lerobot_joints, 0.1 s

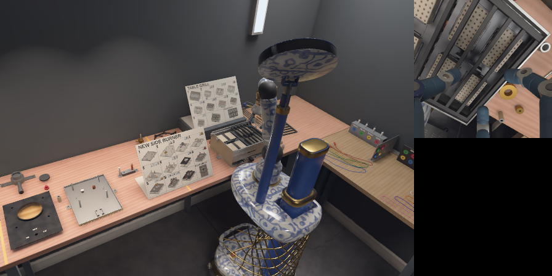R joints -32 15 -69 115 19 62 38, 384 -168 165, 1 5 -100, 10 -99 -5, 64, tips 0 -41 146, 34 20 146, -35 20 147. Torso joints 511. Base. Camera -816 1087 1202, 66 -49 -57, -55 -83 8
{"j1.pos": -31.8, "j2.pos": 14.8, "j3.pos": -69.5, "j4.pos": 114.9, "j5.pos": 19.1, "j6.pos": 62.4, "j7.pos": 38.1, "grip.pos": 45, "thumb_x.pos": 0.0, "thumb_y.pos": -40.7, "thumb_z.pos": 146.5, "index_x.pos": 34.4, "index_y.pos": 19.9, "index_z.pos": 146.3, "middle_x.pos": -34.7, "middle_y.pos": 19.8, "middle_z.pos": 146.8, "t1.pos": 511.2, "forward.pos": 0.0, "left.pos": 0.0, "turn_left.pos": 0.0}

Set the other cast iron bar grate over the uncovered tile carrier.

{"j1.pos": -16.7, "j2.pos": 21.6, "j3.pos": -61.7, "j4.pos": 108.4, "j5.pos": 23.3, "j6.pos": 64.7, "j7.pos": 19.0, "grip.pos": 54, "thumb_x.pos": 0.0, "thumb_y.pos": -46.4, "thumb_z.pos": 146.4, "index_x.pos": 40.6, "index_y.pos": 23.8, "index_z.pos": 146.3, "middle_x.pos": -40.6, "middle_y.pos": 23.1, "middle_z.pos": 146.7, "t1.pos": 511.2, "forward.pos": 0.0, "left.pos": 0.1, "turn_left.pos": 0.0}
